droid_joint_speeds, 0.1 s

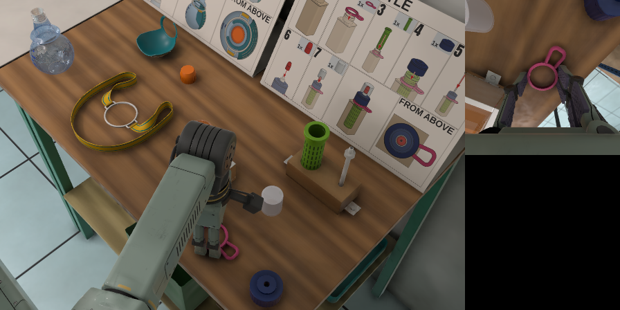R joints 86 101 -84 124 -77 89 83, 591 -152 18, 0 0 -100, -70 -71 0, 54. Torso joints 572. Camera 386 -564 863, 31 51 -80, 86 -52 0

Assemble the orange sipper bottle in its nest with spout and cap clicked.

[0.02, 0.17, 0.30, -0.08, 0.30, 0.16, -0.05, 0.63, 0.001]
